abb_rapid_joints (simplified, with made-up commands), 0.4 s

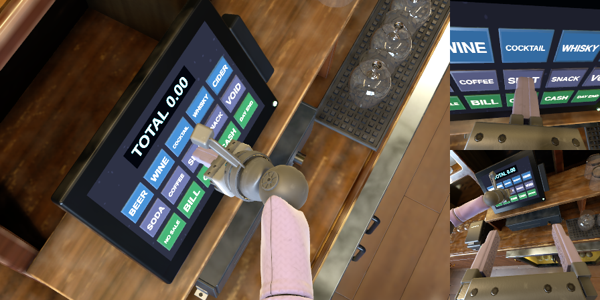R joints 51 33 -21 142 -113 81 41, 310 -14 1550, 53 76 -37, 72 -63 -28, 68. L joints 45 62 -57 83 -161 55 76, 458 416 1311, 64 49 -59, 60 -80 0, 0. Torso joints 765. Camera 126 438 2177, 36 -6 -93, -26 -97 -4
T_ROB_R: MoveAbsJ [51.5,33.1,-20.9,141.7,-113.0,81.3,40.9], v10, fine, tool0;
T_ROB_R: g_MoveTo 68.0;
T_ROB_L: MoveAbsJ [45.4,62.2,-57.2,82.6,-161.3,54.5,76.1], v10, fine, tool0;
T_ROB_L: g_MoveTo 0.0;
Set_torso [764.6];

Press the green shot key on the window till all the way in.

T_ROB_R: MoveAbsJ [51.5,32.8,-21.3,140.6,-113.2,81.0,40.2], v20, fine, tool0;
T_ROB_L: MoveAbsJ [46.5,59.7,-57.4,77.1,-161.1,51.8,73.9], v60, fine, tool0;
